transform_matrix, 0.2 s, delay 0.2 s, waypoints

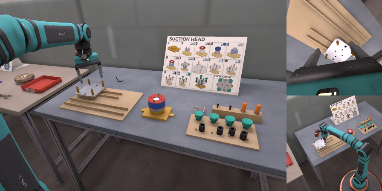R 551 266 960, 0 -1 -100, -89 46 -1, 94. Camera 60 -453 1315, 68 53 -51, 58 -81 -8
matrix: -0.457 -0.890 0.004 0.551 -0.890 0.457 -0.011 0.266 0.008 -0.008 -1.000 0.960; gripper: 0.094

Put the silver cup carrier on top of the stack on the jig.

matrix: -0.471 -0.882 0.000 0.529 -0.882 0.471 0.000 0.384 0.000 0.000 -1.000 0.944
